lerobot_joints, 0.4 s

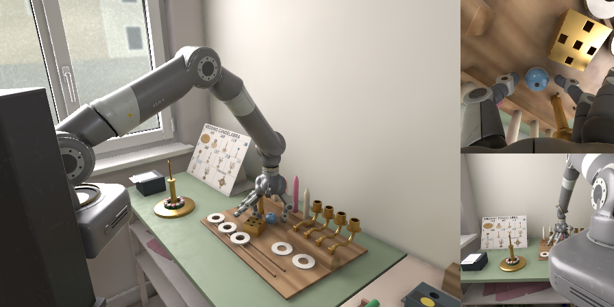R joints 45 60 4 82 -17 45 -135, 527 -425 799, 0 0 -100, 9 100 0, 66, tips 0 -46 176, 30 125 157, 0 44 178, -30 124 157. Torso joints 811. Base. Camera -496 -482 1405, 93 18 -33, 18 -98 -5
{"j1.pos": 44.6, "j2.pos": 59.8, "j3.pos": 3.6, "j4.pos": 81.5, "j5.pos": -16.9, "j6.pos": 45.0, "j7.pos": -135.3, "grip.pos": 43, "thumb_x.pos": 0.0, "thumb_y.pos": -45.9, "thumb_z.pos": 175.8, "index_x.pos": 30.3, "index_y.pos": 124.8, "index_z.pos": 156.9, "middle_x.pos": 0.0, "middle_y.pos": 43.6, "middle_z.pos": 178.1, "ring_x.pos": -30.3, "ring_y.pos": 124.5, "ring_z.pos": 157.1, "t1.pos": 811.0, "forward.pos": 0.0, "left.pos": 0.0, "turn_left.pos": 0.0}

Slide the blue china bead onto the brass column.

{"j1.pos": 44.6, "j2.pos": 59.8, "j3.pos": 3.6, "j4.pos": 81.5, "j5.pos": -16.9, "j6.pos": 45.0, "j7.pos": -135.3, "grip.pos": 36, "thumb_x.pos": 0.0, "thumb_y.pos": -40.9, "thumb_z.pos": 175.8, "index_x.pos": 30.3, "index_y.pos": 124.5, "index_z.pos": 157.3, "middle_x.pos": 0.0, "middle_y.pos": 38.6, "middle_z.pos": 178.1, "ring_x.pos": -30.3, "ring_y.pos": 124.5, "ring_z.pos": 157.0, "t1.pos": 811.0, "forward.pos": 0.1, "left.pos": 0.0, "turn_left.pos": 0.0}
